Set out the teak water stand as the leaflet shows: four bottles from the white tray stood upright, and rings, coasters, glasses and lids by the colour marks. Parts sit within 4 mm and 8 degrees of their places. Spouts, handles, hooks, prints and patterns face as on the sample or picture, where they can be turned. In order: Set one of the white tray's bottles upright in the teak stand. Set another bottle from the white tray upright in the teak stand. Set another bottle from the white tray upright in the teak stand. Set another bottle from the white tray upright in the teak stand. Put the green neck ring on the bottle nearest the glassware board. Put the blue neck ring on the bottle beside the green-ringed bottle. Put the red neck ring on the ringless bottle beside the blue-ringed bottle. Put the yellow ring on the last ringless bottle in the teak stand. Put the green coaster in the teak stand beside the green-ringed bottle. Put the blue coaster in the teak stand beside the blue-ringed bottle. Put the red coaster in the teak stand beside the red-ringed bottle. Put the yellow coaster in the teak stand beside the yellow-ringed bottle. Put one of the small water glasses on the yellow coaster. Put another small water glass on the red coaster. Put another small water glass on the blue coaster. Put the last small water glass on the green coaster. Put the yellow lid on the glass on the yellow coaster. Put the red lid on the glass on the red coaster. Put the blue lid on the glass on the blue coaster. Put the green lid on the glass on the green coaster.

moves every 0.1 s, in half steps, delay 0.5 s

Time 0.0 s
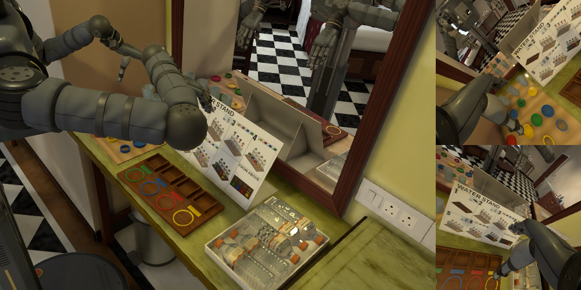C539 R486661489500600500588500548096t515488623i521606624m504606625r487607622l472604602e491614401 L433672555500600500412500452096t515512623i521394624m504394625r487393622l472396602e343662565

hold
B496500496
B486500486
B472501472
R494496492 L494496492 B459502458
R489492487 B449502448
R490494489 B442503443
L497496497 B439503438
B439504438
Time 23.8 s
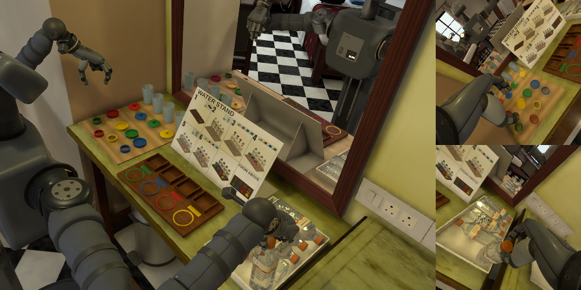C539 R547695396500600500569500573013t516527624i515566625m506545563r490543556l478542551e479661320 L398675549500600500406500465052t515487624i524420625m506419625r490460566l478461560e319683539

R500502502i502483494
R500496502m500501497r500501498l500501498
R500488502r500500498
R500468502t502518495i503483495
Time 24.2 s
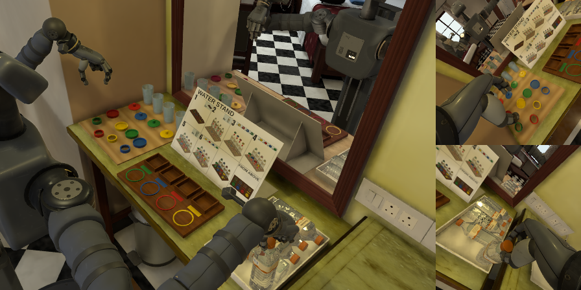C539 R547695396500600500569500573012t516527624i515566625m506544566r490542559l479541554e479661320 L398675549500600500406500465052t515487624i524420625m506419625r490460566l478461560e319683539

R500448502
R498430501
R498424501
R497438503
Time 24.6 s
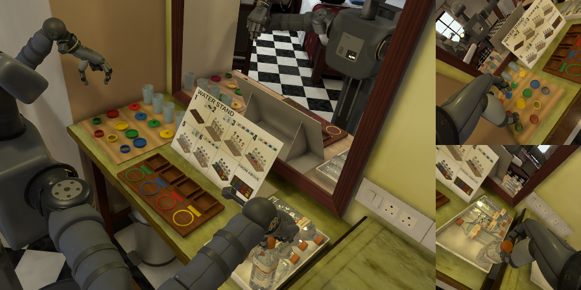C539 R547695396500600500569500573012t516528624i515565625m507545564r490543557l478541552e479661320 L398675549500600500406500465052t515487624i524420625m506419625r490460566l478461560e319683539

R494460507
R489480510
R482492516
R471496526
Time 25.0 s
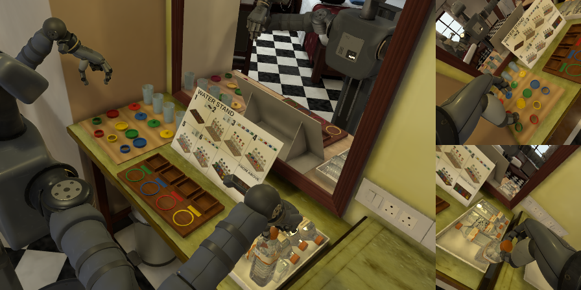C539 R547683396500600500569500573012t516528624i516565625m507545563r490543556l478542551e481661322 L398675549500600500406500465052t515487624i524420625m506419625r490460566l478461560e319683539

R463498534
R454498544
R443496554
R435496562
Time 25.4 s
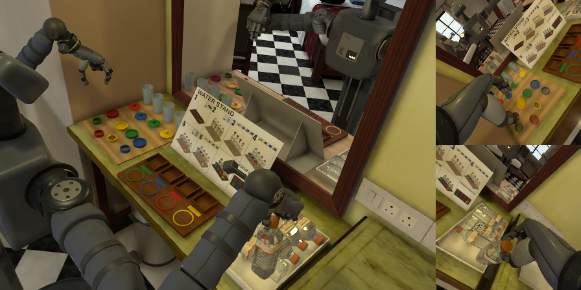C539 R546676398500600500569500573012t516528624i516565625m507545563r490543556l478542551e483661324 L398675549500600500406500465052t515487624i524420625m506419625r490460566l478461560e319683539

R431498570
R430498575
R429496579500500502500
R430496582
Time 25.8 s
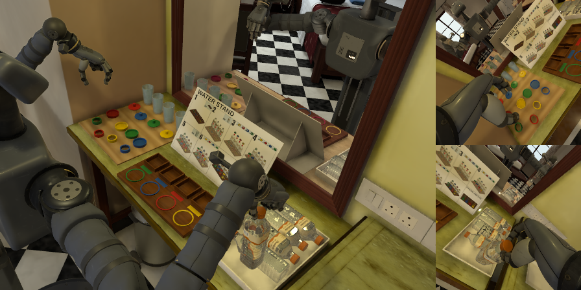C539 R537677406500600500569500573012t516528624i516565625m507545563r490543556l478542551e484661325 L398675549500600500406500465052t515487624i524420625m506419625r490460566l478461560e319683539

R430496584e550494572
R432496584
R434496585
R435498587
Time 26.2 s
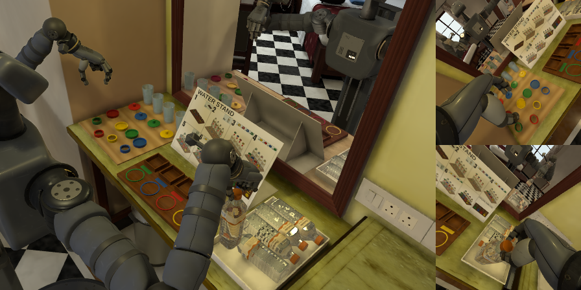C539 R522677421500600500569500573012t516528624i516565625m507545563r490543556l478542551e490661330 L398675549500600500406500465052t515487624i524420625m506419625r490460566l478461560e319683539

R437498590
R439498588502502500500
R439496588e523482617
R439496588e512478618
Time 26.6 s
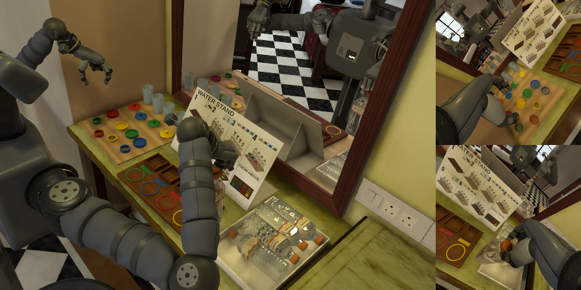C539 R508676439500600500569500572012t516528624i516565625m507545563r490543556l478542551e501660345 L398675549500600500406500465052t515487624i524420625m506419625r490460566l478461560e319683539

R437496588500500500500e504480618
R439498588e494480616
R439496588e484480614
R439498588e477484610
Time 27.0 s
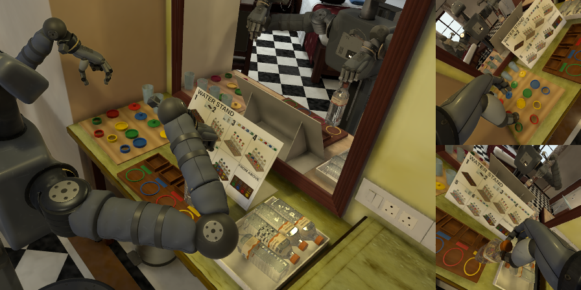C539 R495677458500600500570500572012t516528624i516565625m507545563r490543556l478542551e510658369 L398675549500600500406500465052t515487624i524420625m506419625r490460566l478461560e319683539

R440496586e469472600
R443498583e462458587
R444502579e460466581
R449508572
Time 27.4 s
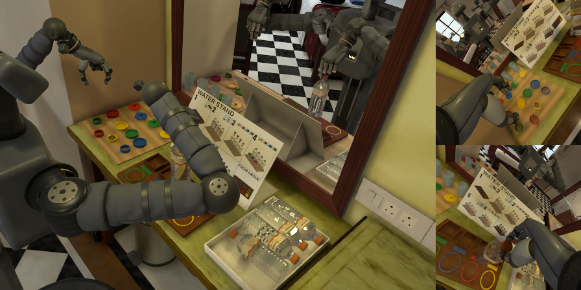C539 R482677478500600500570500572012t516528624i516565625m507545563r490543556l478542551e511653395 L398675549500600500406500465052t515487624i524420625m506419625r490460566l478461560e319683539

R456512563
R465516551
R472516540
R479514528t500517495r499501500
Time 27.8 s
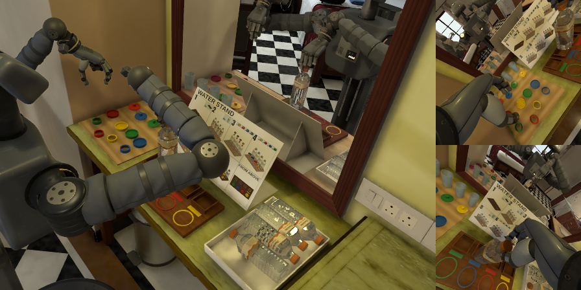C539 R469677496500600500570500572012t516528624i516565625m507545563r490543556l478542551e505647417 L398675549500600500406500465052t515487624i524420625m506419625r490460566l478461560e319683539

R485510519
R493504511
R497500505
hold
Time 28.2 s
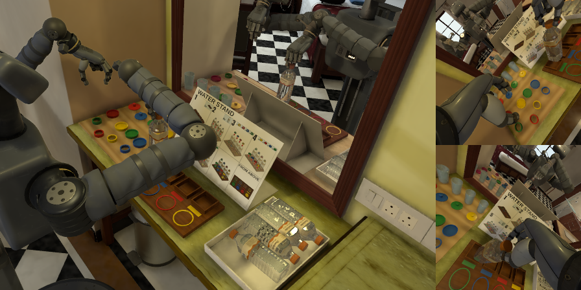C539 R460680510500600500570500572012t516528624i516565625m507545563r490543556l478542551e497646431 L398676549500600500406500465052t515487624i524420625m506419625r490460566l478461560e319683539

hold
hold
hold
hold
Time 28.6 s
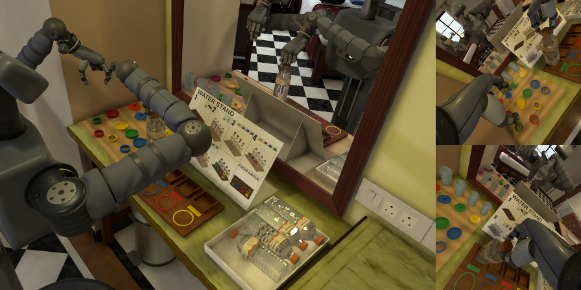C539 R457683514500600500570500572012t515528624i516566625m507545563r490543556l478542551e494647436 L398675549500600500406500465052t515487624i524420625m506419625r490460566l478461560e319683539

R499496498
hold
hold
hold
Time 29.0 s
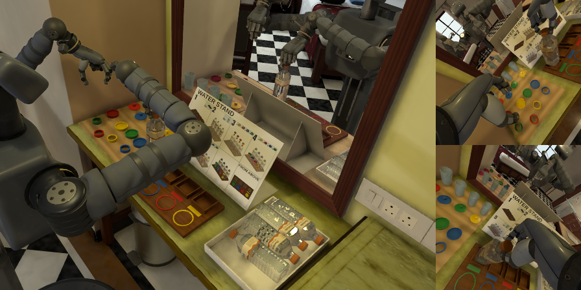C539 R457683514500600500570500572012t515528624i516566625m507545563r490543556l478542551e494648436 L398675549500600500406500465052t515487624i524420625m506419625r490460566l478461560e319683539

hold
Rt502517495
hold
hold
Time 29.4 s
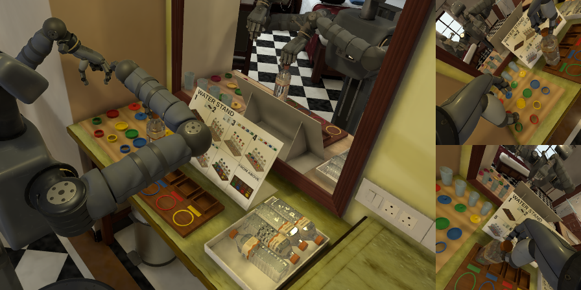C539 R457683514500600500570500572012t515528624i516566625m507545563r490543556l478542551e494648436 L398675549500600500406500465052t515487624i524420625m506419625r490460566l478461560e319683539

hold
hold
R500500498
R500506498
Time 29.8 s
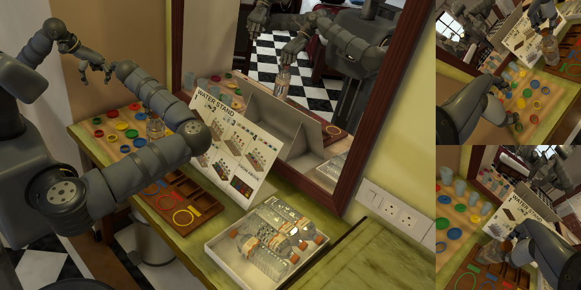C539 R457683514500600500570500572012t515528624i516566625m507545563r490543556l478542551e494648436 L398675549500600500406500465052t515487624i524420625m506419625r490460566l478461560e319683539

R499512498
R498516500
R498516501
R498514501
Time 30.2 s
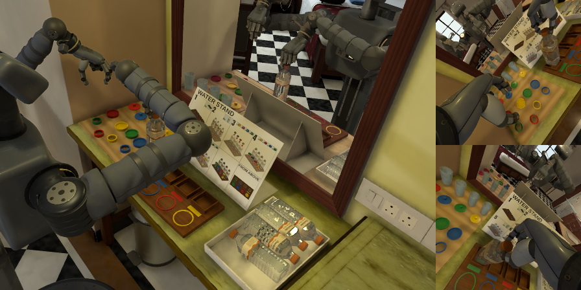C539 R457683514500600500570500572012t515528624i516566625m507545563r490543556l478542551e494648436 L398675549500600500406500465052t515487624i524420625m506419625r490460566l478461560e319683539

R496508501
R495502503
R495498503
R498498501
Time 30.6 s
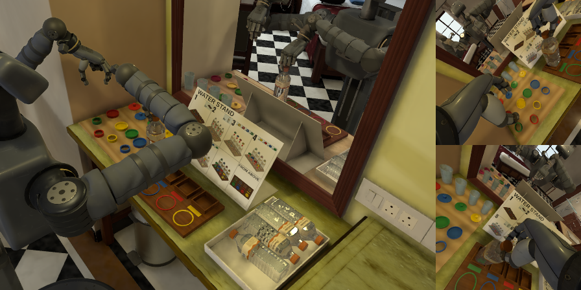C539 R457686514500600500570500572012t515528624i516566625m507545563r490543556l478542551e494649436 L398675549500600500406500465052t515487624i524420625m506419625r490460566l478461560e319683539

hold
R500498498
R501498496
R501498496
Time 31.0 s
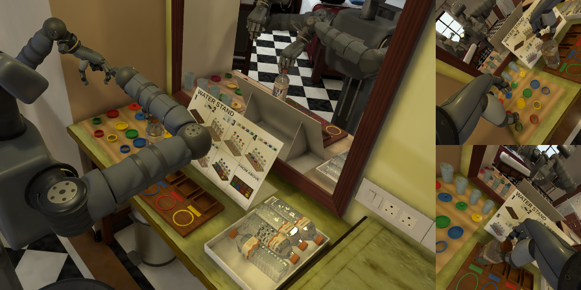C539 R456688514500600500570500572012t515528624i516566625m507545563r490543556l478542551e494651437 L398675549500600500406500465052t515487624i524420625m506419625r490460566l478461560e319683539

R503498497
R503498497
R503498497
R501496496
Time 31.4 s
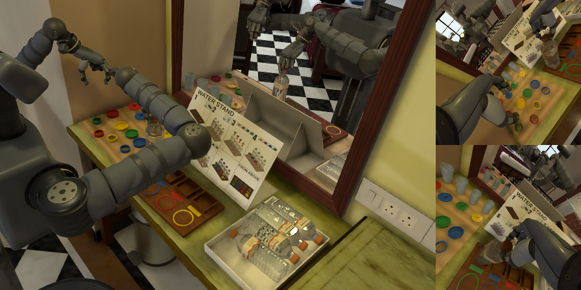C539 R456688514500600500570500572012t515528624i516566625m507545563r490543556l478542551e494651437 L398675549500600500406500465052t515487624i524420625m506419625r490460566l478461560e319683539

hold
R500496498
hold
hold
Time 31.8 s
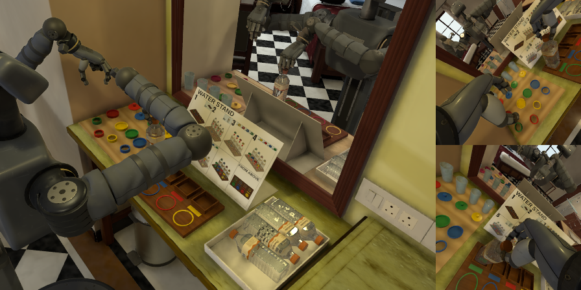C539 R457689514500600500570500572012t515528624i516566625m507545563r490543556l478542551e494651437 L398675549500600500406500465052t515487624i524420625m506419625r490460566l478461560e319683539

Rt503517495
hold
R500498500
R500502500
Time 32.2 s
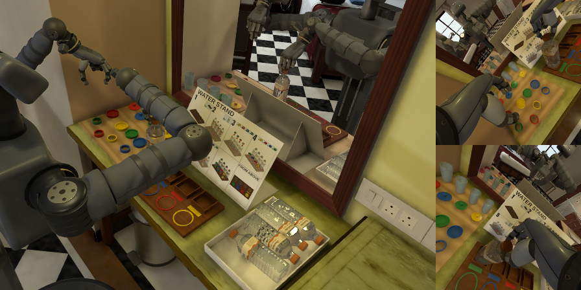C539 R457689514500600500570500572012t515528624i516566625m507545563r490543556l478542551e495651436 L398675549500600500406500465052t515487624i524420625m506419625r490460566l478461560e319683539

R500504502
R498504501500498500500
R498504500
R500506500t501513497i502486496e500496498
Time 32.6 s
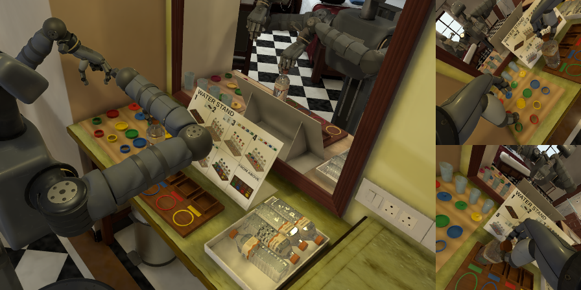C539 R457689514500600500570500572012t517528624i516565625m507545563r490543556l478542551e495651436 L398675549500600500406500465052t515487624i524420625m506419625r490460566l478461560e319683539

R500506500t500504499i500495499
R500504498t500499500i500501500
R499504498t500498500i500502500
R499502498t500497500i500504500
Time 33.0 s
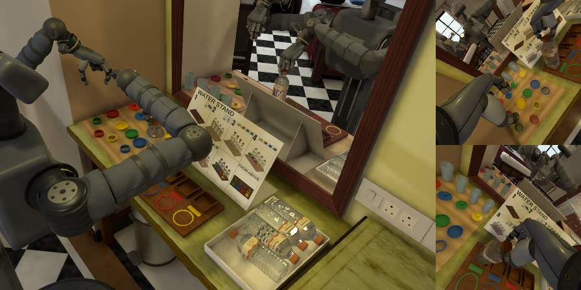C539 R457690514500600500569500572012t517528624i516565625m507545563r490543556l478542551e495652437 L398675549500600500406500465052t515487624i524420625m506419625r490460566l478461560e319683539

R498498500t500496500i500504500
R500492500t500494500i500506500m500499505r500498503l501498502
R500492500t499496500m500500506r500499503l501497503
Rm500500506r500498506l501498506
